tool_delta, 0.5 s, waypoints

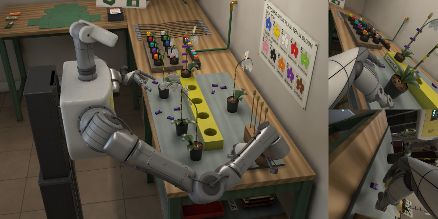R 300 1121 1356, 3 71 70, -100 0 5, 15, tips 16 29 122, 18 72 123, 7 47 81, -11 43 72. L -86 1075 1912, 87 47 -13, -14 0 -99, 63, tips 10 3 134, 16 -105 136, 7 -47 80, -11 -43 71. Base. Camera 1163, -1 54 84, 100 2 0

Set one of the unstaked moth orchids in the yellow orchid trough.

R500500500t500500500i499500500m500500500r500500500 L506502542499499501491t500495500i500506500m500500500r500500500 B500500500
